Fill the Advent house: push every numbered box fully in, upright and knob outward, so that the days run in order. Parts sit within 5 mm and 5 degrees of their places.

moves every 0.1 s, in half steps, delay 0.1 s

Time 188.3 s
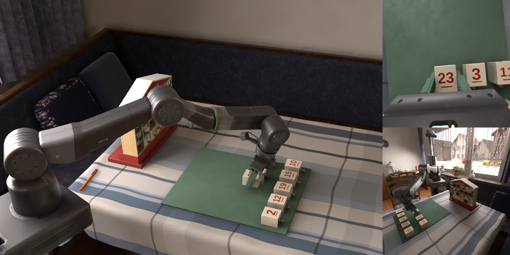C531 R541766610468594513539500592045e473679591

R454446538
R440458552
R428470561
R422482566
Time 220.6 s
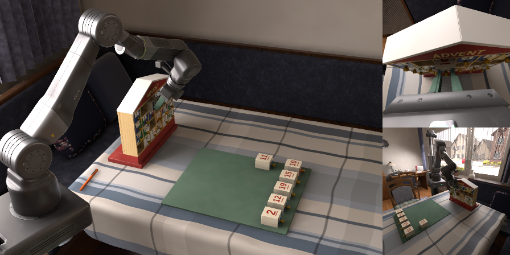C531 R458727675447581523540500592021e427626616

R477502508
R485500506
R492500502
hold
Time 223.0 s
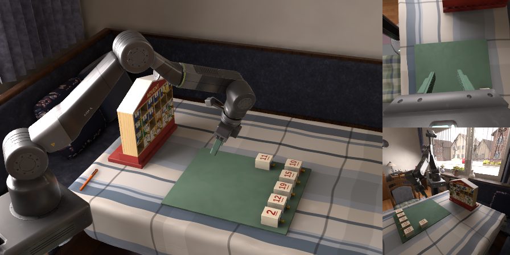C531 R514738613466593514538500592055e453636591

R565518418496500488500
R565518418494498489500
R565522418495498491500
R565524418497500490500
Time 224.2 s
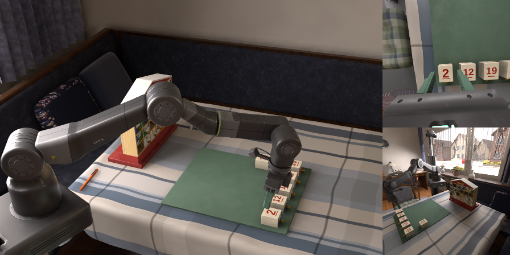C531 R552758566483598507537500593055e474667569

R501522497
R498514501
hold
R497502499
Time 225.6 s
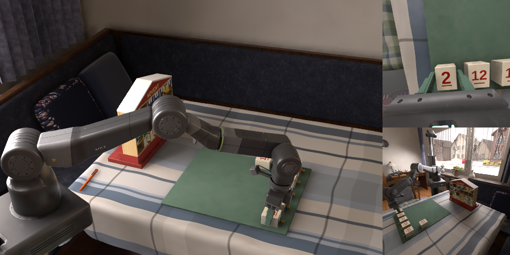C531 R553772566484598507539500592055e477679569

hold
hold
R497500499500500500496
hold
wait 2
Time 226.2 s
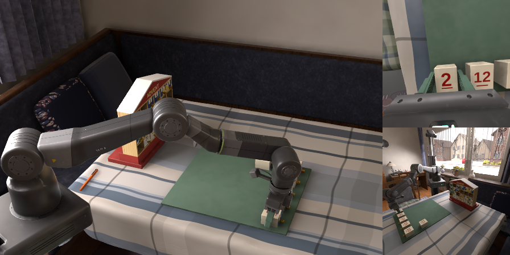C531 R553775565484598507539500592055e478680569

R498500501500500500496
hold
R498500501499500498496
hold
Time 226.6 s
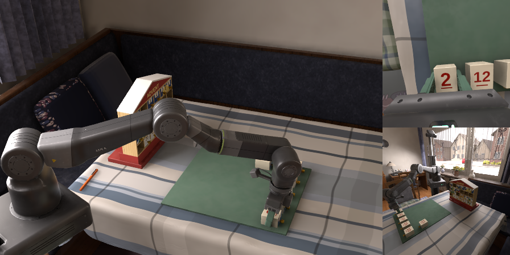C531 R553775565484598507539500592047e478680569

hold
R497500499
R497500499500500500496
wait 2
R497476499
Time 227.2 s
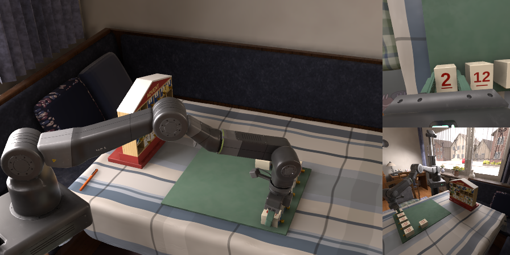C531 R553775565484598507539500592045e478680569

R496452500
R492436502
R483436507
R465444519
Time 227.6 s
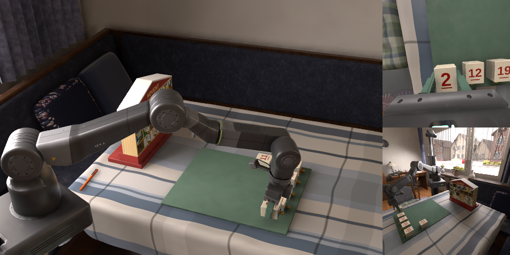C531 R552766566484599506539500592045e476673569

R443458530
R422474541
R408490549
R405510551
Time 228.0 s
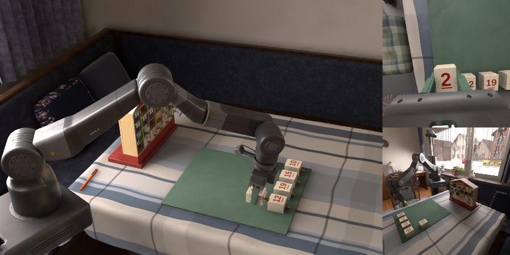C531 R541757572484599506539500592045e469654572

R407524547
R423536539
R441542529
R463542520
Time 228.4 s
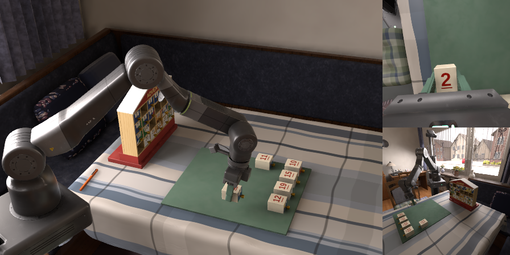C531 R521762582484599506539500592045e462643579

R481536510
R491526505
R494516501
R497508499502500499500
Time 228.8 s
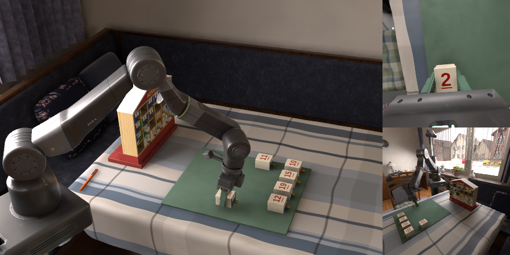C531 R517769584484598506539500592045e463645581

hold
hold
hold
hold
R496510500
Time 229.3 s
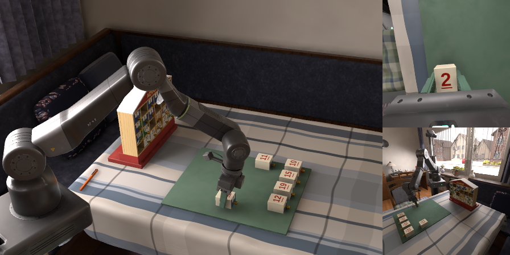C531 R517770584484598507539500592045e463645581

R496520500
R497522499
R497516499500502500510
R497508499
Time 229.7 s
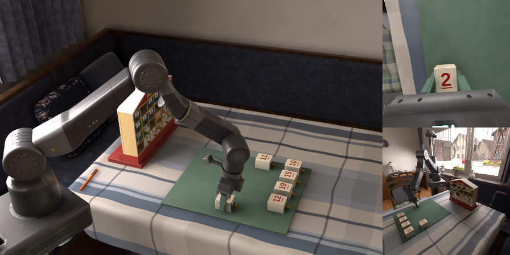C531 R517773584484598507539500592045e464647581

hold
hold
hold
hold
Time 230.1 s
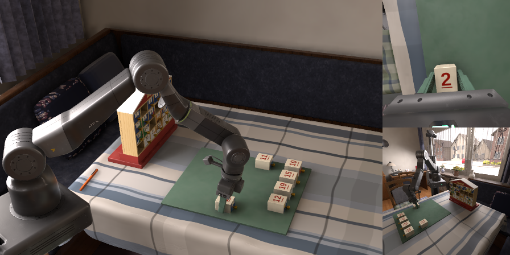C531 R517774584484598507540500592055e464648581

R498502501
hold
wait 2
R499498498501500506500
R501496497505500513500
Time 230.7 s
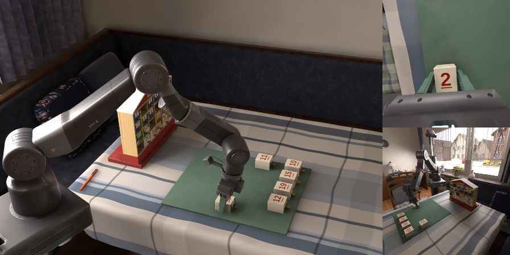C531 R517774584484598507540500592055e464648581

R505494497509500520500
R507494496512500527500
R509496495514500531500
R509498495514500531500
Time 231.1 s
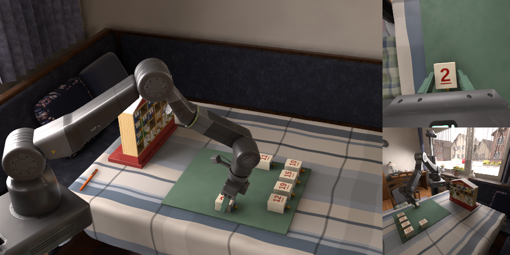C531 R518773584469594513540501592055e468655578

R506500494512500527500
R504502495511500521500
R504502498508500516500
R502502499506500511500
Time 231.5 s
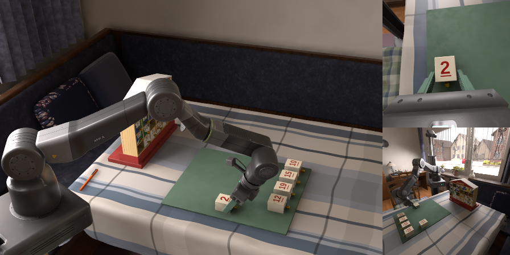C531 R520773583452586520540500592055e474668574

hold
R497502499501500502500
hold
R498502501500500500496
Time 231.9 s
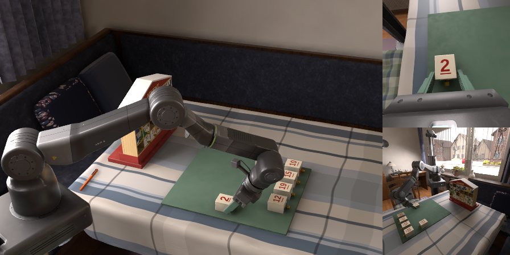C531 R521773583447581523540500592055e476673573

hold
hold
hold
R497500499500500500496
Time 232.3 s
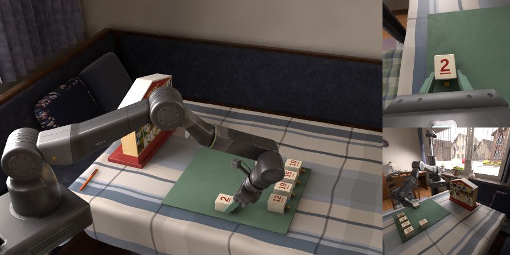C531 R521773583447581523540500592051e476673573

hold
R497500499500500500496
hold
hold
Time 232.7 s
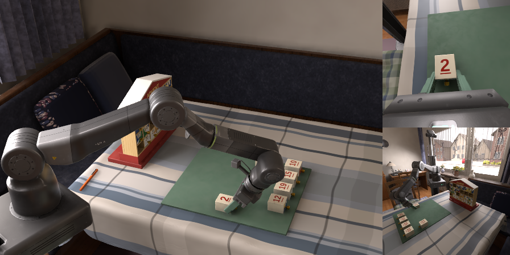C531 R521773583446581523540500592045e476673573

hold
R498500501499500498496
hold
R498500501500500500500
hold
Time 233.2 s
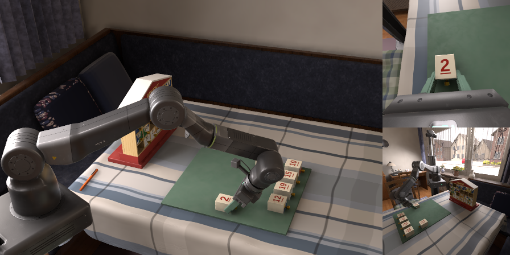C531 R521773583447581523540500592045e476673573

R497500499
R496488500
R495468503
R488448516
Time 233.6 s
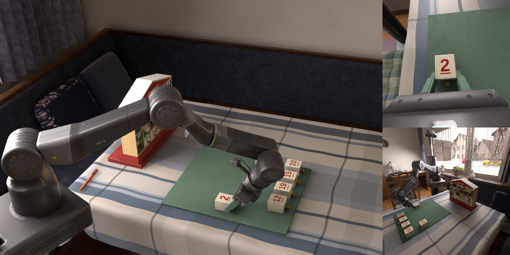C531 R521771583447581523540500592045e475672573

R476434535
R462432556
R452438571
R445446579
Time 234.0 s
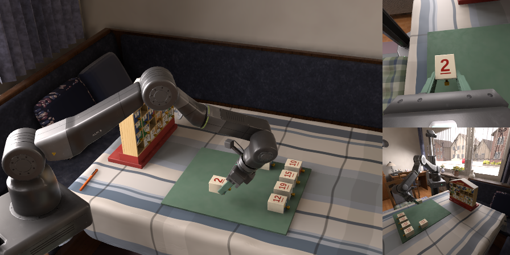C531 R515758592447582523540500592045e470659577

R442452583
R442456583
R441456586
R441458586
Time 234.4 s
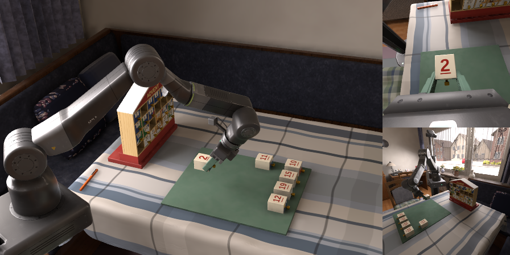C531 R503747610447581523540500592045e461645587

R439458586
R439460586
R439460586
R439462586
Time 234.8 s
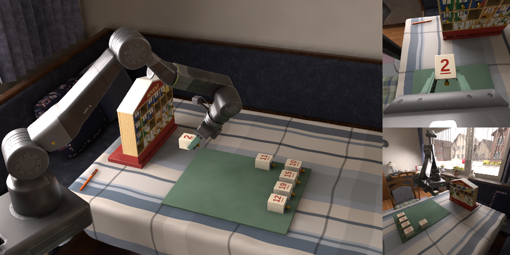C531 R490738629447581523540500592045e451635596

R439462585
R435464582
R433466579
R435474569
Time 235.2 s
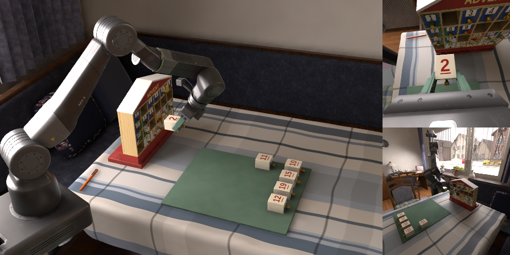C531 R476730648447581523540500592045e440628603

R438482553
R445490538
R457496525
R469500514
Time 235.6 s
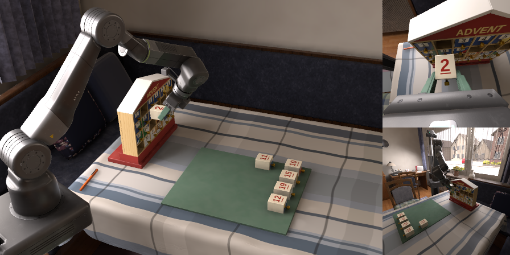C531 R464726659447581523540500592045e431623608

R481500508
R489500501
hold
R497500499
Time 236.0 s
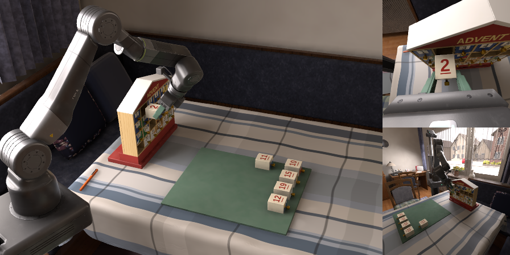C531 R460726660447581523540500592045e428622609

hold
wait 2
R488502502
R476502506502498499500
R474502507
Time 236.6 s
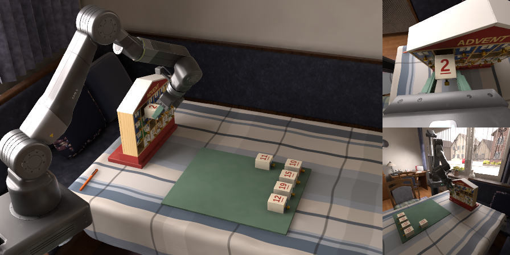C531 R459726661447581523540500592045e428621609

R479502507
R487500505
hold
hold
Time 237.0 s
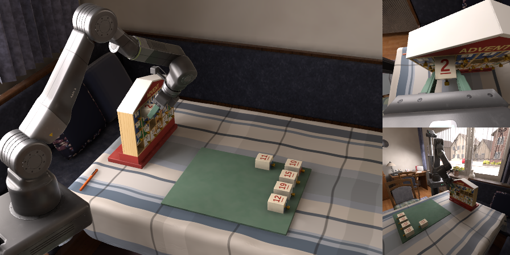C531 R455726662447581523539500592045e426620609

hold
R487502505
R473502510
R470502511
R473502510500500500510
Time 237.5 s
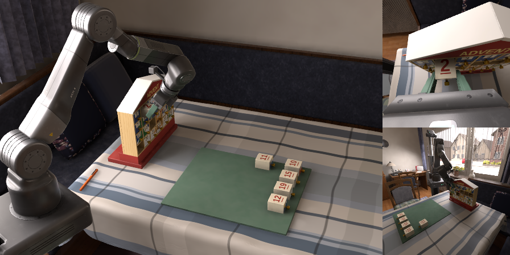C531 R454727663447581523539499592045e424619610

R483502507500500500508
R492502502
hold
R501502497
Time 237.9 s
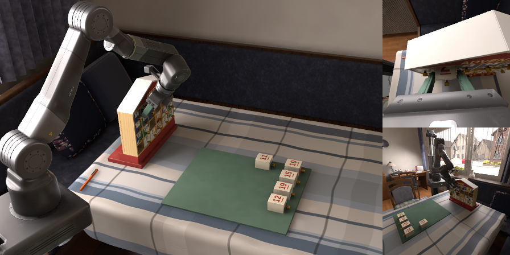C531 R450727665447581523539499592055e422619610

R514502493
R525502487
R528500485
R523500488
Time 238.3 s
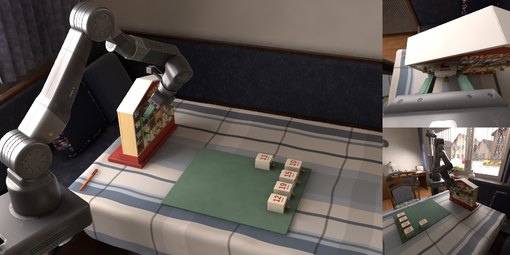C531 R452727664447581523539499592053e424619610

hold
R503502496
R499500498500502500496
hold
